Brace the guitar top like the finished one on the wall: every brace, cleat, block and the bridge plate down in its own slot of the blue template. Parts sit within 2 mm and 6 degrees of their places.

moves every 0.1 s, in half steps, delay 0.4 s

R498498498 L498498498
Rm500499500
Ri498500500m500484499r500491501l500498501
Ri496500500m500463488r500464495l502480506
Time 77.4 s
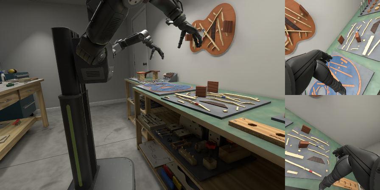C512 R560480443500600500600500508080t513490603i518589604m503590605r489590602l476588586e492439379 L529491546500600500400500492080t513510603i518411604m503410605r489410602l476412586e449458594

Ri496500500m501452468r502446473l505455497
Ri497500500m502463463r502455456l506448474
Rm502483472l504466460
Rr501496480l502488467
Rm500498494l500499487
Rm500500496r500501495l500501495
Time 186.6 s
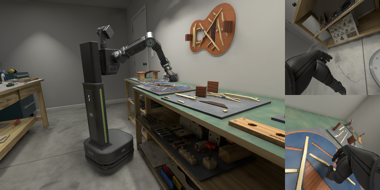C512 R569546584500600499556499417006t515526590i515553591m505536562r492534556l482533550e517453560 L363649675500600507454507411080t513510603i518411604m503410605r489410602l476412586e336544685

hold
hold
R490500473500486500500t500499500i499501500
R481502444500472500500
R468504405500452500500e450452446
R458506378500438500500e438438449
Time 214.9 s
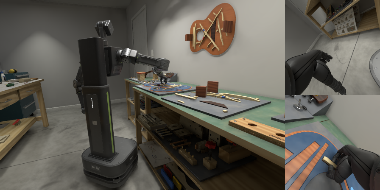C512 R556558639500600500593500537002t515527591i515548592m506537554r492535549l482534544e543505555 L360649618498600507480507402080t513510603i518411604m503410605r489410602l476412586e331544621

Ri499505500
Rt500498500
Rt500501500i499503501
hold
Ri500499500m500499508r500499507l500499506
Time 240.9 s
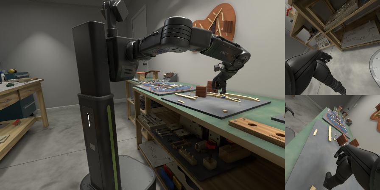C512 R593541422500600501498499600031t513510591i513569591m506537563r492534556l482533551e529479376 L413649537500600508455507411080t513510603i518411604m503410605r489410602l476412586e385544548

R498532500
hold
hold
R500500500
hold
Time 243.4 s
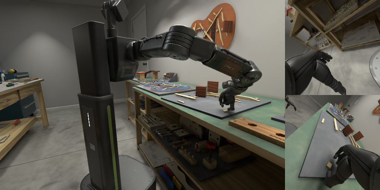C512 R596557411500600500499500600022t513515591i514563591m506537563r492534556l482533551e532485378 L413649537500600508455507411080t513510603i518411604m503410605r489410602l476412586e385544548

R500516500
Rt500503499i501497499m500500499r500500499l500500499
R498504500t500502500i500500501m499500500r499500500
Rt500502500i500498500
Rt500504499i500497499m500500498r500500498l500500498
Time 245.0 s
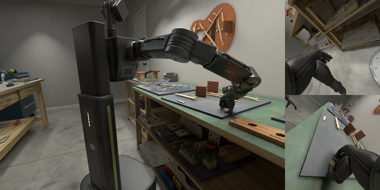C512 R596561412500600501499499600006t514525589i515552590m505537556r492533551l482533546e534487378 L413649537500600508455507411080t513510603i518411604m503410605r489410602l476412586e385544548

R500482506498498500500r499501499
R499462518498494498500i500496499
R498442552500482498500t500503499i500496499
R496434592500470500500r500501500
R498432624500458500500
R496434642500452500500
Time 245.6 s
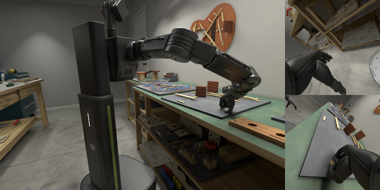C512 R596561412500600500498500600005t515527590i516551591m505538554r492534549l482534544e533486378 L413649537500600508455507411080t513510603i518411604m503410605r489410602l476412586e385544548

R495436650500450500500
R495436650502450500500
R494442640502452500500
R495448626502458500500
R495456604500466500500
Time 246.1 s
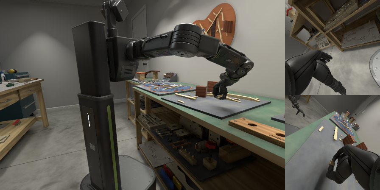C512 R596548430501600500476500597005t515526590i515550591m505538554r492535548l482534544e539483381 L413649537500600508455507411080t513510603i518411604m503410605r489410602l476412586e385544548

R495464582500472500500
R496478552
hold
hold
hold
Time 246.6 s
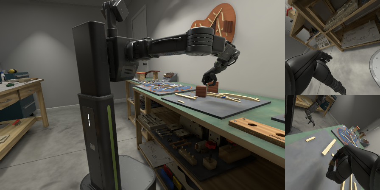C512 R595536459500600500446500584005t515526590i515550591m505538554r492535548l482534544e555483393 L413649537500600508455507411080t513510603i518411604m503410605r489410602l476412586e385544548

hold
hold
hold
R498498498
hold
hold
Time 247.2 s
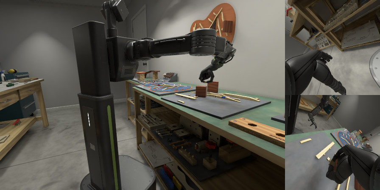C512 R595533466500600500440500580005t515526590i515550591m505538554r492535548l482534544e559483397 L413649537500600508455507411080t513510603i518411604m503410605r489410602l476412586e385544548

hold
B500500501
B502501508
B505504520
B507506534
B510508547
B512510558
B514512565
B514513570
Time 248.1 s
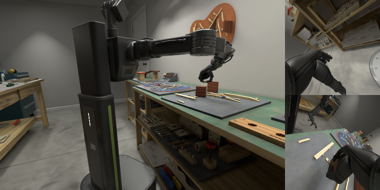C512 R595533470500600500438500578005t515526590i515550591m505538554r492535548l482534544e561483402 L411649537500600508458507410080t513510603i518411604m503410605r489410602l476412586e383544547

B515513572
B514513570
B513512565
B512511558
B510509548
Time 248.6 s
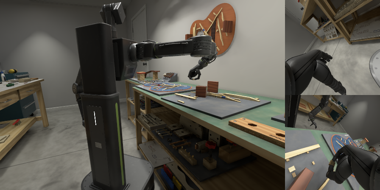C512 R590533512500600500422500562005t515526590i515550591m505538554r492535548l482534544e572483437 L396649536498600507479507402080t513510603i518411604m503410605r489410602l476412586e366544539

Ri501495498 B508506536
B505503522
hold
hold
hold
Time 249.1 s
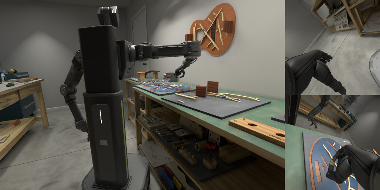C512 R574533553500600500409500542005t515526590i515550591m505538554r492535548l482534544e575483476 L380649531497600507502507400080t513510603i518411604m503410605r489410602l476412586e351544527

hold
hold
R500522498
R502546494
R505572492500502500500
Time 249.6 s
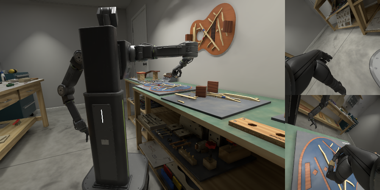C512 R571533559500600500408500539005t514526590i515550591m505538554r492535548l482534544e574483482 L378649529496600507506507400080t513510603i518411604m503410605r489410602l476412586e349544525

R505586490
R503586492
R503578492
R500562494
R500544496
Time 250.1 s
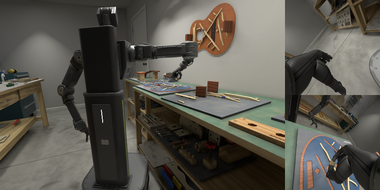C512 R572540558500600500408500539005t514526590i515550591m505538554r492535548l482534544e575483482 L378649529496600507506507400080t513510603i518411604m503410605r489410602l476412586e349544525

R500526498
hold
hold
hold
hold
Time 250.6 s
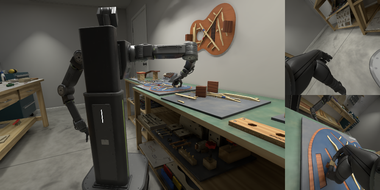C512 R572555557500600500408500540005t514526590i515550591m505538554r492535548l482534544e575484486 L378649530496600506506507400080t513510603i518411604m503410605r489410602l476412586e349544525

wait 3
R496498502500498500500
R494498503500496500500
R494500503
R496502502
R498504500
R498504498
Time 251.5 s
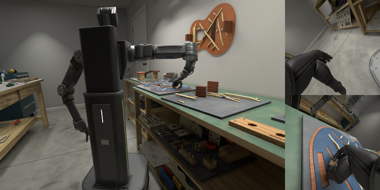C512 R572557557500600500408500539005t514526590i515550591m505538554r492535548l482534544e575485486 L378649530496600506506507400080t513510603i518411604m503410605r489410602l476412586e349544525

hold
hold
R500500500
hold
hold
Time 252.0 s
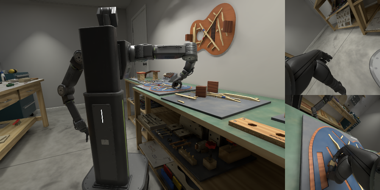C512 R572558558500600500407500538005t514526590i515550591m505538554r492535548l482534544e575485487 L378649530496600506506507400080t513510603i518411604m503410605r489410602l476412586e349544525

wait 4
Rt500502500i501498499
Rt500499500i500499500
Ri500501500
Rt500498500i499502500
Rt500498500i500503500
Rt500497500i500503500
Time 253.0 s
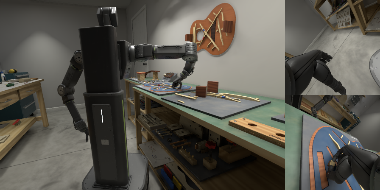C512 R572558558500600500407500538005t514526590i515550591m505538554r492535548l482534544e575485487 L378649530496600506506507400080t513510603i518411604m503410605r489410602l476412586e349544525

Ri500503500
Rt500499500
hold
hold
hold
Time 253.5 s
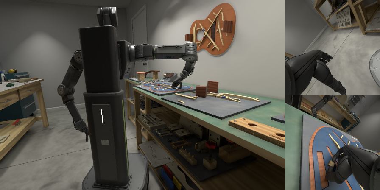C512 R572558558500600500407500538009t514523590i515553591m505538554r492535548l482534544e575485487 L378649530496600506506507400080t513510603i518411604m503410605r489410602l476412586e349544525

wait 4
R497484488500496500500t500496500i499506500m500499503r500499502l500499502
R496470472500490500500m500500505r500498503l500499503
R498468434500476500500m500500505r500499505
R497476393500462500500m500500505
R496488359500450500500r500500503l500500501
R493494341500442500500m500499503l500500501e473458417
R494498333498440500500r500500502l500500501e470436427
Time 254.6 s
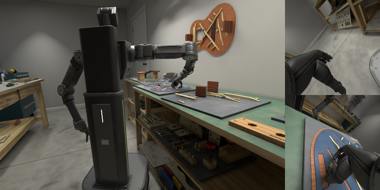C512 R572555555500600500406500535017t514519590i514559591m505537557r492534551l482533546e575484486 L378649530496600506506507400080t513510603i518411604m503410605r489410602l476412586e349544525

R494498333498440500500m500500501l500500501e469418443
R494498337498440502500l500500501e467406459
R495498345498444502500l501500501e469402481
R495498363498450502500l501499502e472408498
R496498385498458500500l501500501e476426502
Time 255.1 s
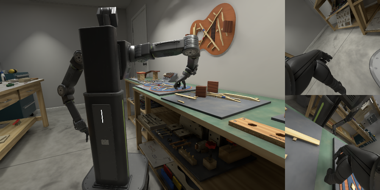C512 R571554525501600501400501498018t514518590i514560591m505536562r492534555l482533548e571478469 L378649529496600507506507400080t513510603i518411604m503410605r489410602l476412586e348544525

R497498411498468500500l500500501
R497498436498476500500
R497500462
R498500482498492500500
hold
